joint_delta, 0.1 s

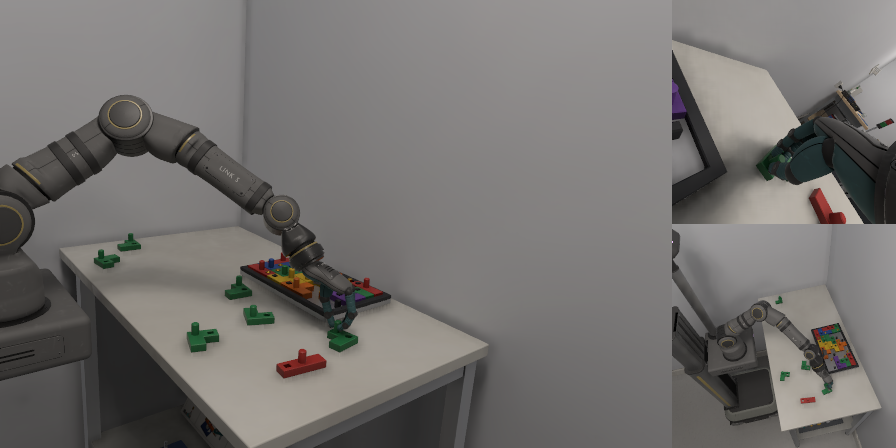R joints -3 50 -44 87 7 22 42, 527 -323 30, 3 -7 -100, 37 -92 8, 7, tips 13 31 104, 20 49 105, 5 50 105. Torso joints 525. Base. Camera -58 -972 435, 64 73 -25, 76 -64 7

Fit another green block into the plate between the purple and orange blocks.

R500500501501500499500494t501506498i500498500m500498499 B500500500
